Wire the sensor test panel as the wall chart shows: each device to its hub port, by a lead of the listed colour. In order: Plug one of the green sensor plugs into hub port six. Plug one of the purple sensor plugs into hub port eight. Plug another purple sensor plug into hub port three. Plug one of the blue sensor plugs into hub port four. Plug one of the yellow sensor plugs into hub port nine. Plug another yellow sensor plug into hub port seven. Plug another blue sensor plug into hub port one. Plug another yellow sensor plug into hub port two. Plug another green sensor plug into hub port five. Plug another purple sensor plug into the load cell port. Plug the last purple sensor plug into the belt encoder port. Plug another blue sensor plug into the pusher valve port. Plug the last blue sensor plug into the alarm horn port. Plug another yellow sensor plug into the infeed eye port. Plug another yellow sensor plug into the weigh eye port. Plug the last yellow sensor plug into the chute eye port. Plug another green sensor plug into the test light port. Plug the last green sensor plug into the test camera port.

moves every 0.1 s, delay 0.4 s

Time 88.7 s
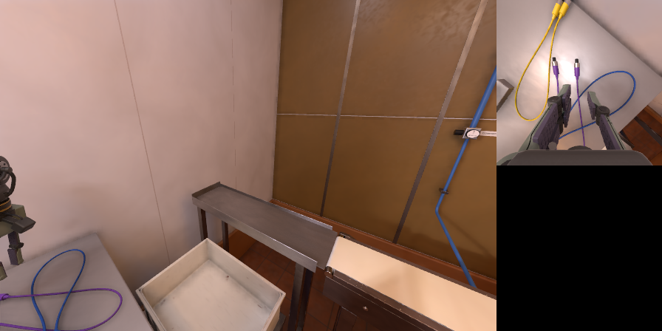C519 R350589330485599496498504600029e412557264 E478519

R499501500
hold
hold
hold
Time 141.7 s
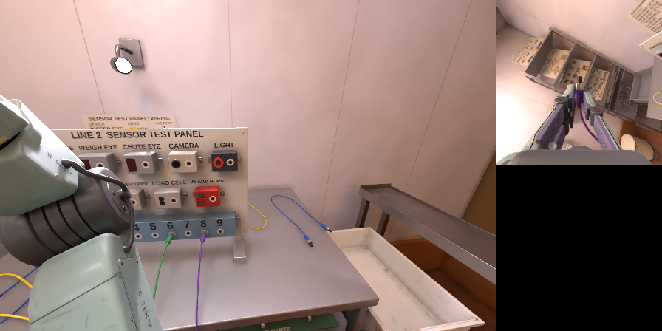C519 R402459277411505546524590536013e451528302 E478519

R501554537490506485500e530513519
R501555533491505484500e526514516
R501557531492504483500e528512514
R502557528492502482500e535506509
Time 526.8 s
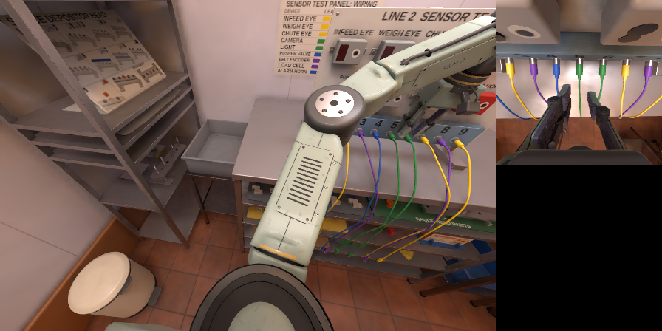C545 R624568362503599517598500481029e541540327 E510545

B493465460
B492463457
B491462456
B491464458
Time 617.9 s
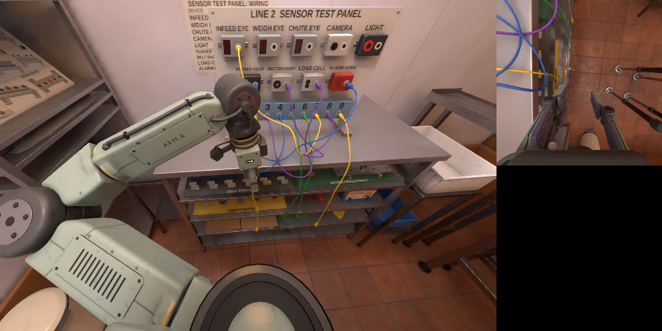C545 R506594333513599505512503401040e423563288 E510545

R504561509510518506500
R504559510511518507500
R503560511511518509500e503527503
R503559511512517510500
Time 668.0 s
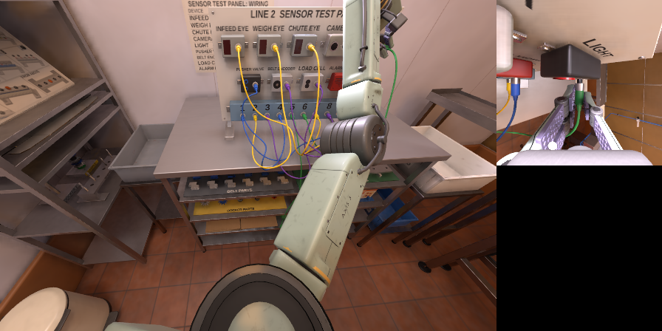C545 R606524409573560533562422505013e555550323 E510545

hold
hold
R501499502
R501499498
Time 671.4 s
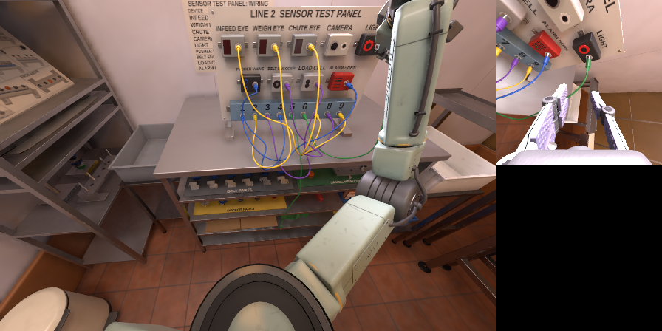C545 R593520378553543573545413519040e579578306 E510545

R462524463488482484500e521491436
R460529464484482483500e516482437
R460535467480483484500e510471436
R460540470477484486500e504462439
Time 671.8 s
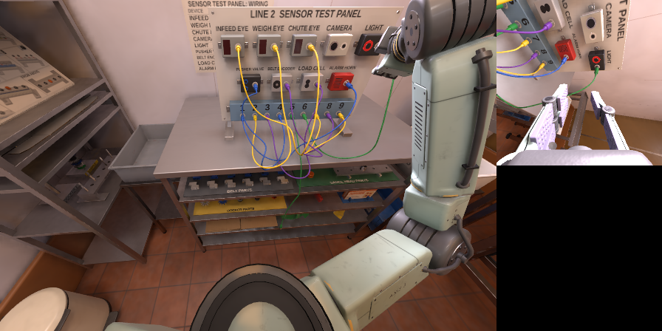C545 R582525363541536584519407530040e591582282 E510545

R462546473475484487500e499466454
R464550477474484489500e497473469
R467556482474485490500e497481485
R471558484475486492500e496480488
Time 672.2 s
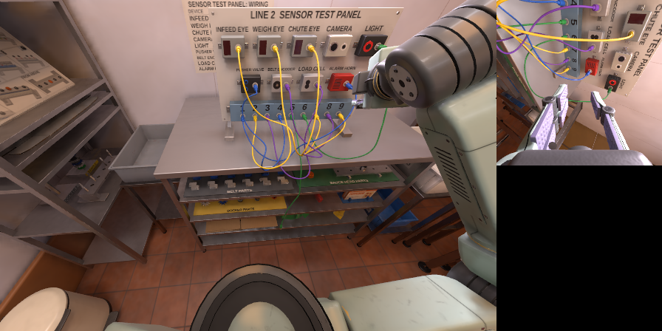C545 R565539349532548582488416554040e596572256 E510545

R476559488476486494500e498487494
R481560490477487495500e500496504
R484563494479488496500e502506513
R487564496482489496500e503512515
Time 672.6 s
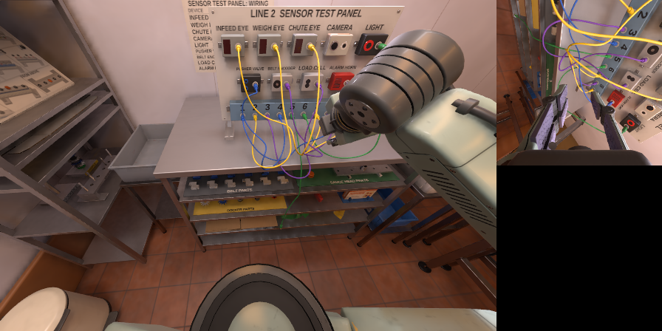C545 R552561341526570567464443574040e594562247 E510545

R491562498485490497500e503516513
R492562498486491497500e502516515
R495563500488492497500e501517514
R496562501490493496500
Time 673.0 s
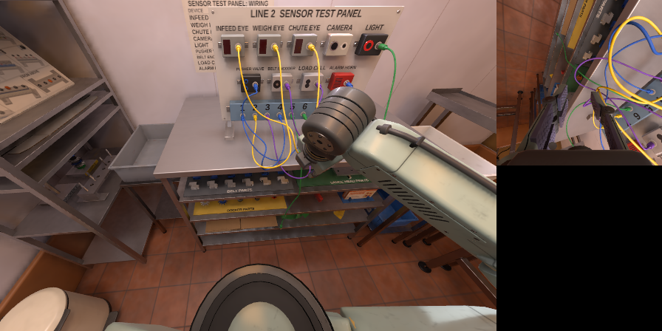C545 R546583339521584550450466579040e594562249 E510545

R498563502492494496500
R499562504494495496500
R500561505496496495500
R500561505498497494500
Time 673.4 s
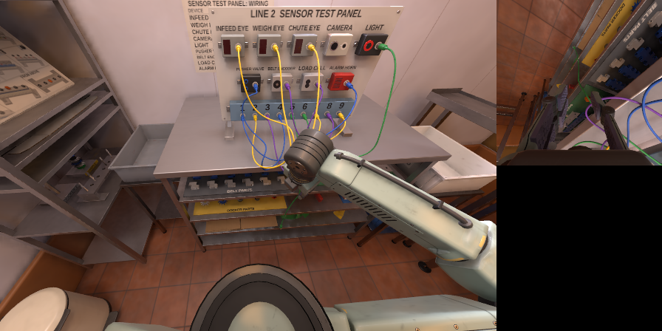C545 R543609338520591536438483577040e595568255 E510545

R500562505500498493500
R501561506501499492500
R500561506503500491500
R499562507505500490500e491536522
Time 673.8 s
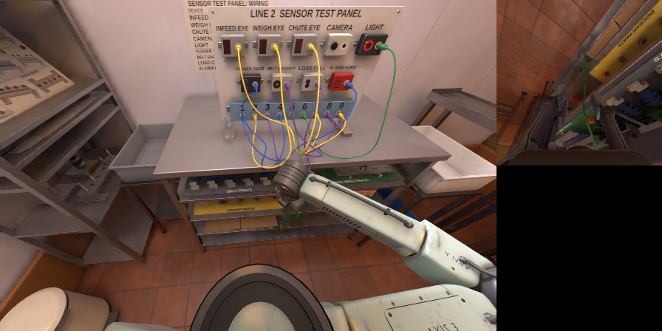C545 R543636340524592530432494573040e595578261 E510545

R498562507507501489500e487543522
R497561508509502487500e482545527
R494561508511503485500e475548532
R491561507514504483500
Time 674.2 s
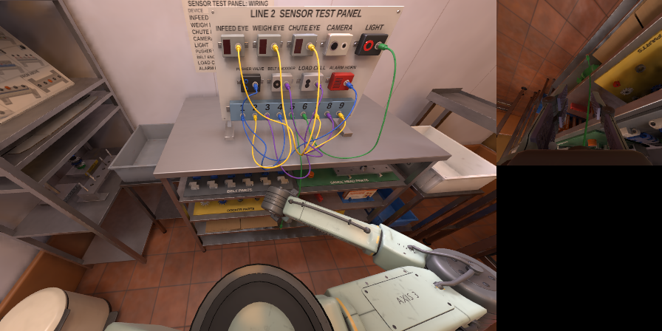C545 R543665343536587533431502572040e593592272 E510545

R487558507517505481500
R483557506519505479500
R480549505520505479500
R480540503519505481500
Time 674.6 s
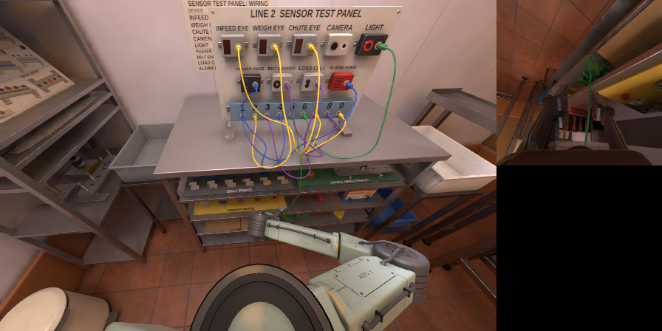C545 R541687345551576541434505575040e586607280 E510545

R483528502515503486500
R489516500510502491500
R493508501506501495500e482516497
R496505501503501497500e491511493
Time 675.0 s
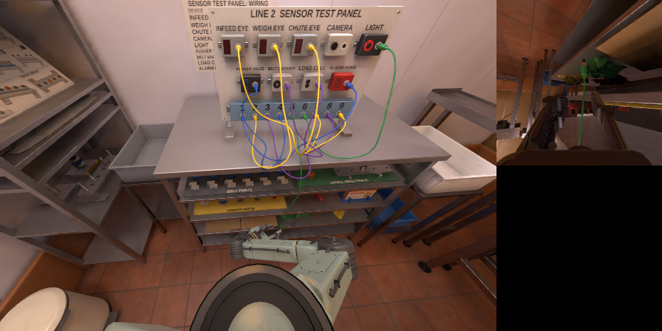C545 R534709347572545552440504580040e566631293 E510545

Re497507492
R500501500501500500500
Re501502495
hold
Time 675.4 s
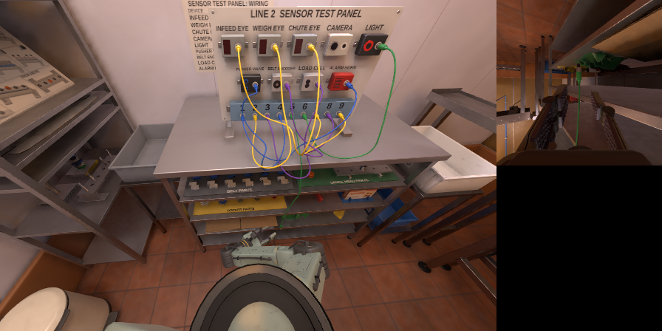C545 R529716348578529555443501582040e551643295 E510545

hold
R504502503500500500488e501501497
R509504506e503503493
R515508510499500499500e504505486
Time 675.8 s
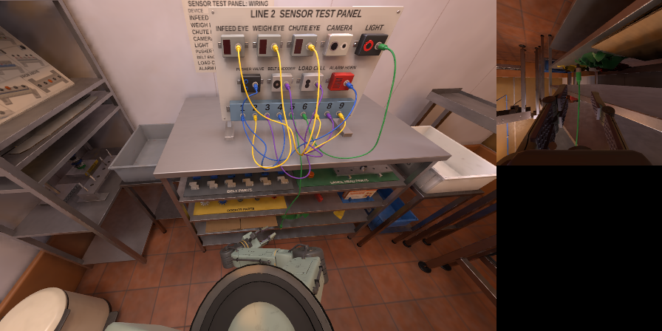C545 R529716348579528555443500582040e550645292 E510545

R519512513498500499500e503507483
R522513515498500500500e503504488
R522512515498499500500e503500496
R519510513
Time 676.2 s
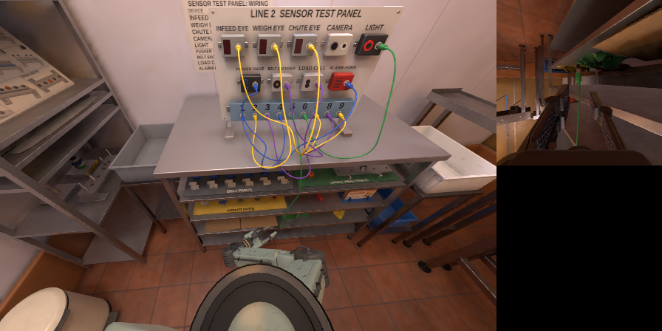C545 R532717349579528555443500582031e551646291 E510545

R518508512
R517507511
R516506511
R511504508
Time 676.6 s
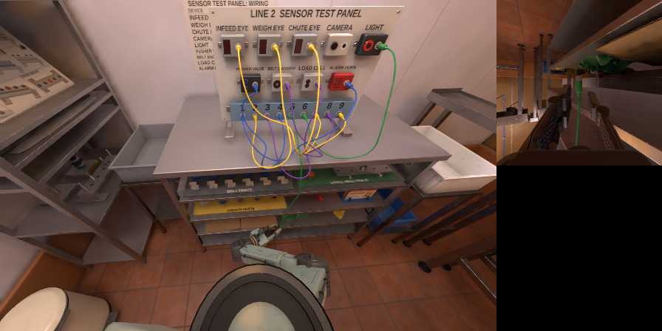C545 R541722355579528554443503582028e552648286 E510545

R507502505
R503501502
hold
R501500500
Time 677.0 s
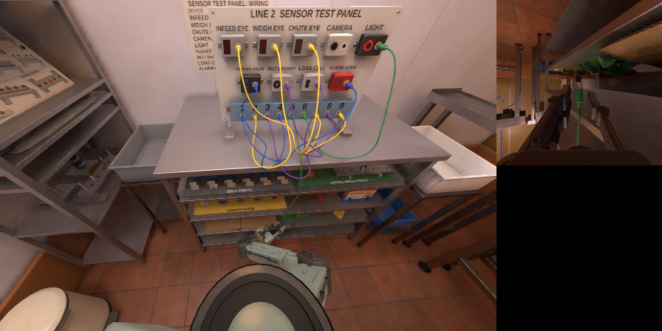C545 R547725360579528555442503582028e553647287 E510545

hold
hold
hold
R499500499499501500500
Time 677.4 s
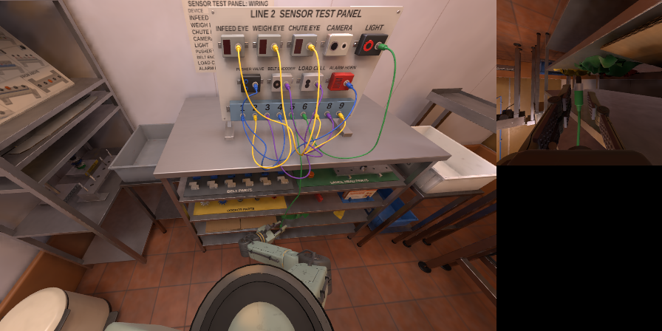C545 R549726361579529555442503582028e553646288 E510545

R499500498498501500472
R499499498
hold
R500500500
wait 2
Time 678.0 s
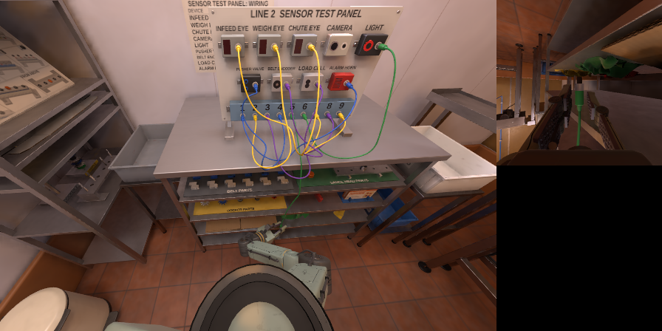C545 R548726360579530553443504582024e553646287 E510545

hold
hold
hold
hold
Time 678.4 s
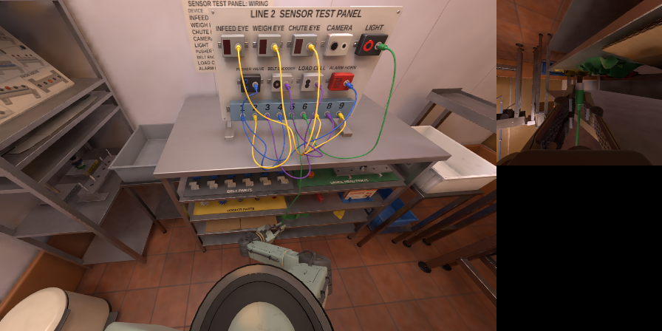C545 R548725360579530553443504582013e553646287 E510545

R498499492494500501500
R496496484486500503500
R496486473477500506500
R497474466471500509500
R500459465473501512500
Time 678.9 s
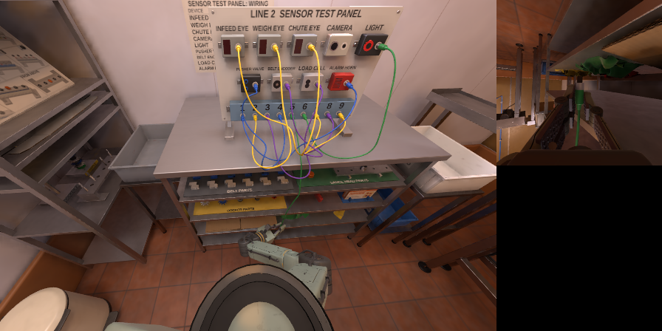C545 R548725360579530553443505582013e553646287 E510545

R503448471479501513500
R507440479487503512500
R509437486493504511500e530470475
R511437491499506510500e524475473
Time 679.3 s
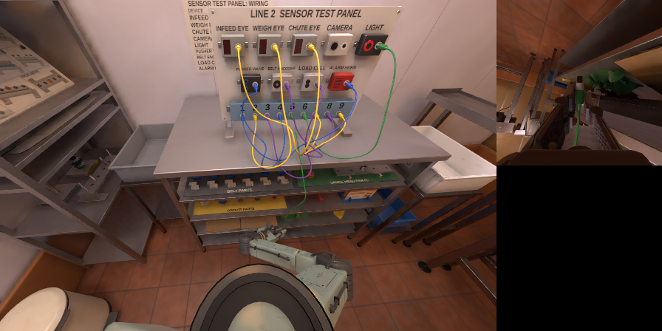C545 R546718348574553540441525576013e564639284 E510545

R512436495502507510500e520478473
R513436497505508509500e516481474
R514436499507508508500e512485475
R515436500509509507500e509486478
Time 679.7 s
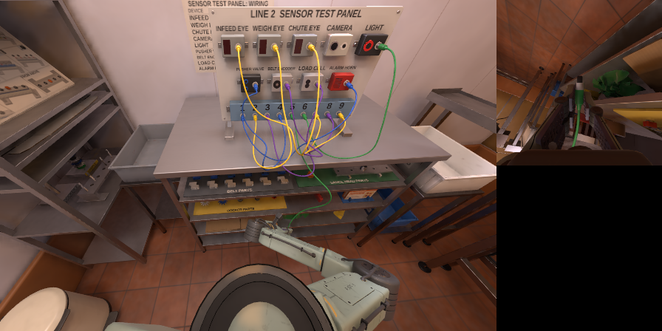C545 R549694340564571528439526574013e579625275 E510545

R515436501511510507500e513472487
R515436502512511507500e519450495
R516435503513512507500e521434496
R516435504513513508500e518426492
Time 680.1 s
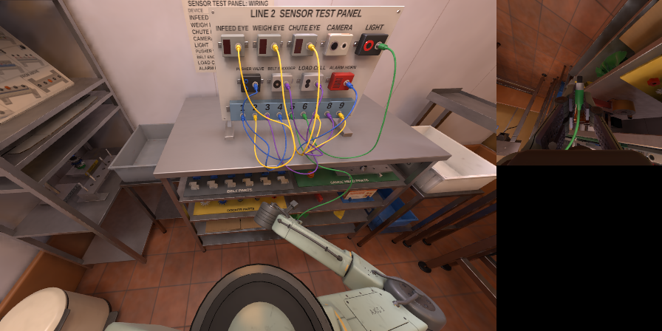C545 R555664339557578528446510583013e587616261 E510545

R516437503514513508500e510423487
R515437504515513508500
R515437504515513508500
R516437504516515509500
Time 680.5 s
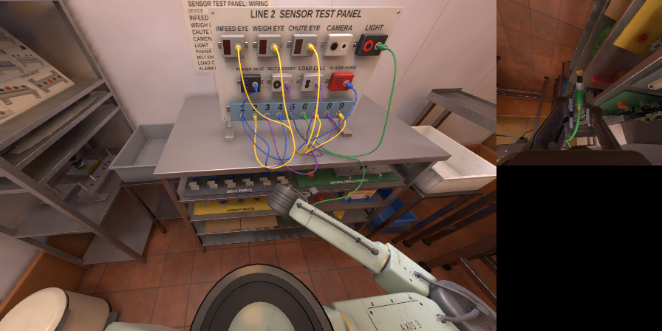C545 R560641340554578532458492590013e593599259 E510545

R517437504517515508500e497456477
R517437505518516508500e495447477
R517435505518516509500e495465482
R517436505519516510500e497488490
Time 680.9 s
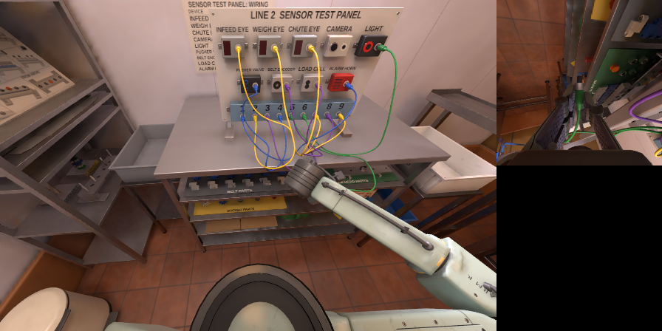C545 R566616341551577538478469592013e596579252 E510545

R518438505519517510500e497487494
R518436505520518510500e493473491
R516437506519518510500e493471495
R516435507520518511500e494476501
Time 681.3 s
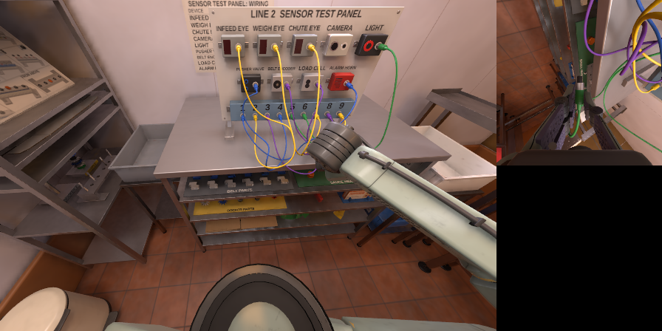C545 R573589343550573545503446584013e594564245 E510545

R516437508521519512500e496483508
R516438510521520513500e495481513
R514439513521521513500e494477519
R511443519519522513500e491472527
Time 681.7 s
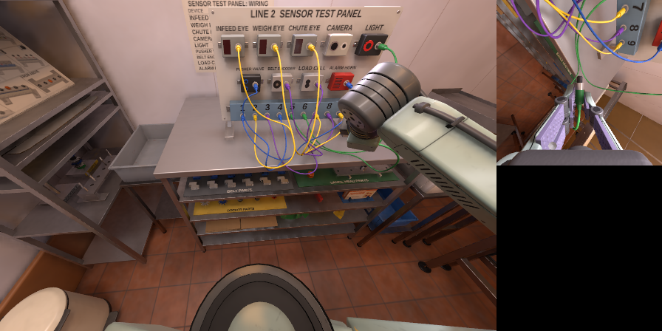C545 R580562345552568552532428562013e592555242 E510545

R507449526517522512500e487467534
R501460539511521510500e482467550
R495470551505519508500e475467564
R489486559497514506500
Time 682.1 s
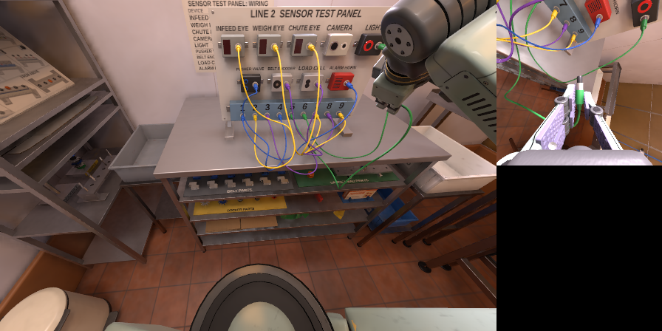C545 R586537349555562555560424526013e590547247 E510545

R486497561492509503500
R486505558490504501500
R487507553490501501500
R491507541492500500500
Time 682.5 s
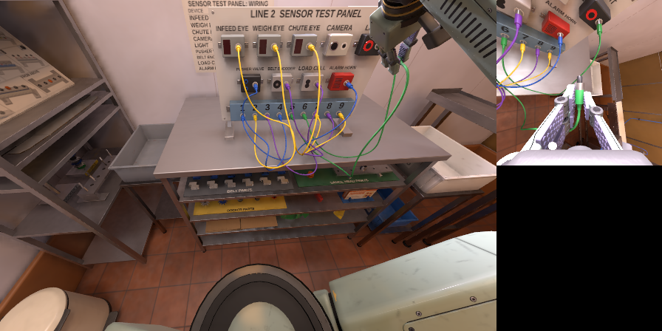C545 R585521370560567544575434498013e579530274 E510545

R494505528495499500500e478497527
R498503515498499499500
R499501507
hold
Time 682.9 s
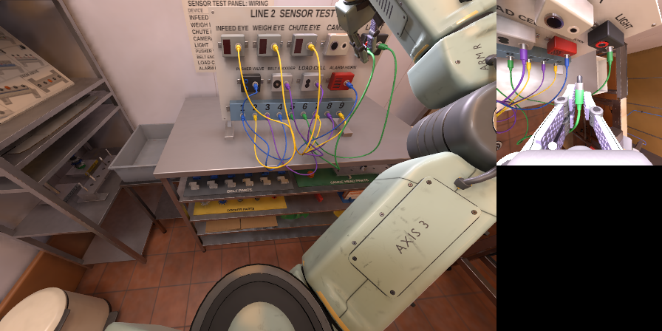C545 R580523389560573532577436503013e567526294 E510545

R500501502499499500500
hold
hold
hold
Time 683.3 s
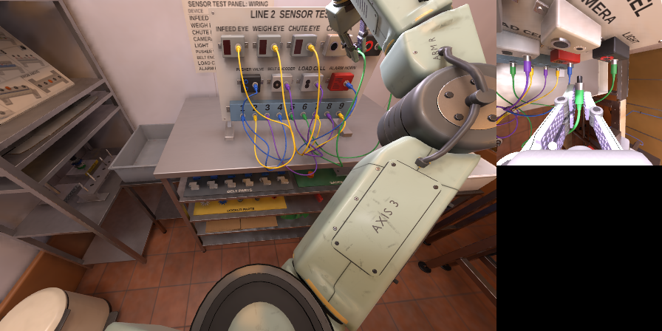C545 R579524395560574530576436505013e561526302 E510545

hold
hold
R500500505
R499500511
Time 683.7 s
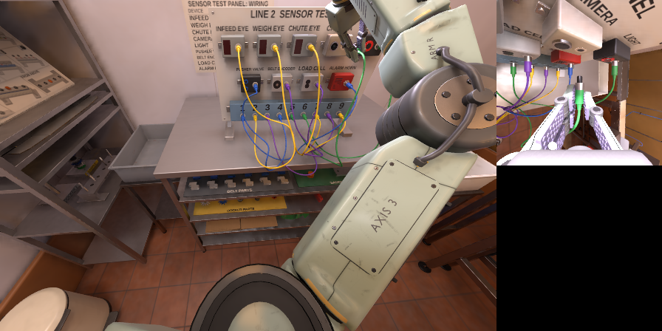C545 R579524396560574530576436506013e560526302 E510545

R498500518
R498499522
R499499520e483506519
R499500514e488507515
R500500508
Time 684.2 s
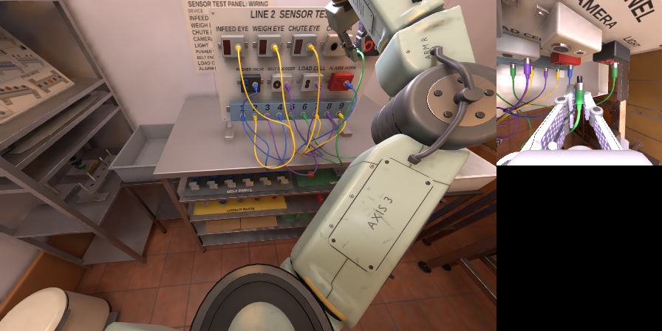C545 R579524398560574530577436506013e559526304 E510545

R500500505
hold
hold
hold
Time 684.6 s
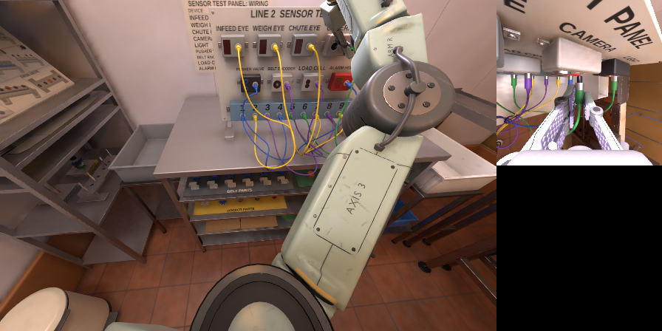C545 R578524405560575530577436506013e552527312 E510545

R500500504
R500500508
R500500510
R500500511
hold
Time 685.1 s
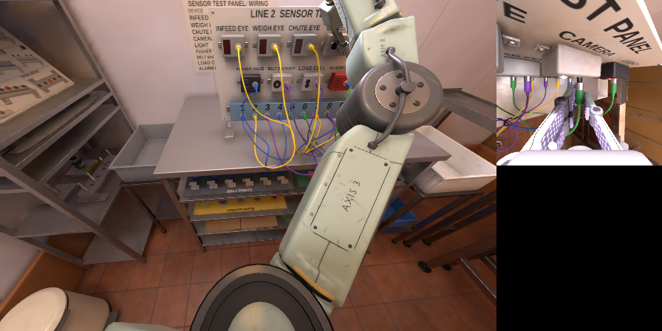C545 R578523406560574530576436506013e550528313 E510545

R500501508
hold
hold
hold
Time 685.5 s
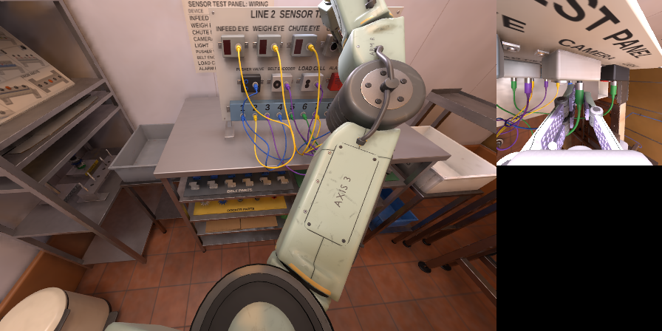C545 R578523409560575528577436507013e546528317 E510545

R500500502
R501500498
hold
R500500498
R500500498
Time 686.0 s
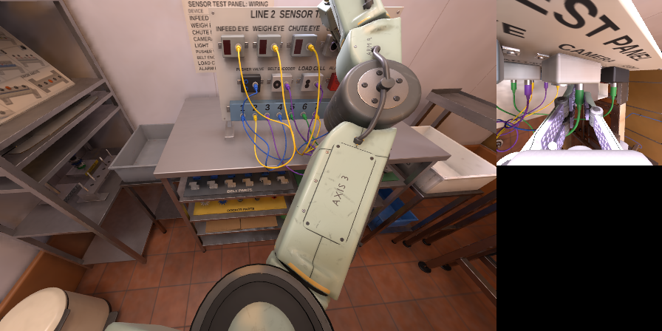C545 R578523409560575529577436507013e547528316 E510545

hold
hold
R500500499
R500500500500500500516
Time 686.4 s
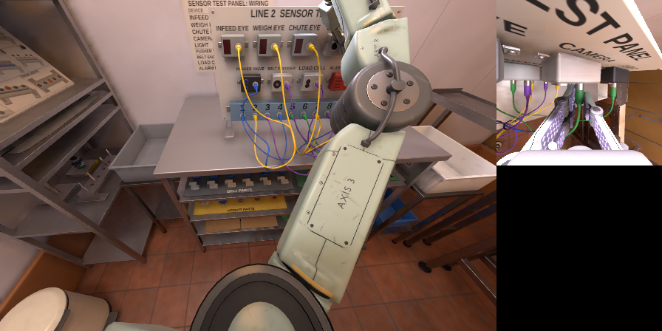C545 R578523408560574530576436506013e549528314 E510545

hold
hold
hold
hold
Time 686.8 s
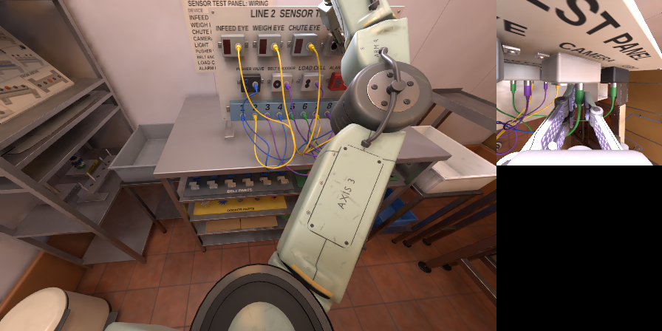C545 R578524408560574531576436506013e549528315 E510545

hold
R499498499
R494492492
R488485483
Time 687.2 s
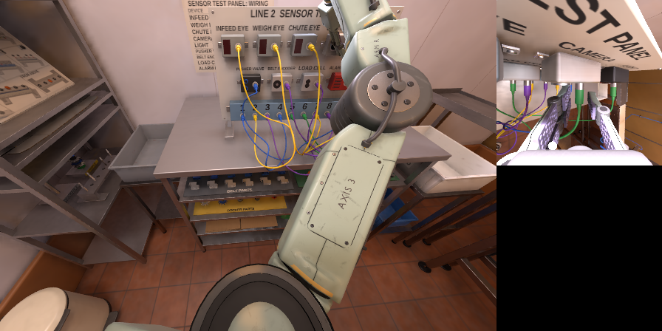C545 R578524408560574531576436506029e549528315 E510545

R485480472
R486481468e513493485
R492488478
R497496491
hold
